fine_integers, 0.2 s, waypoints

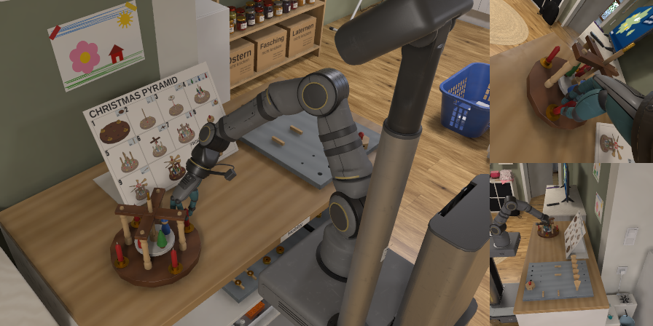R 431 188 79, -2 1 -100, 10 99 0, 4, tips 13 29 104, 20 44 106, 5 48 105. Base. Camera -307 704 971, 56 -54 -63, -69 -72 1
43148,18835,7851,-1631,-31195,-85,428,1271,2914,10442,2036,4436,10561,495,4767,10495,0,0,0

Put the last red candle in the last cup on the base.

43075,18815,7332,-1627,-31197,-86,0,1378,3955,10110,1872,3919,10391,477,4248,10270,0,12,0
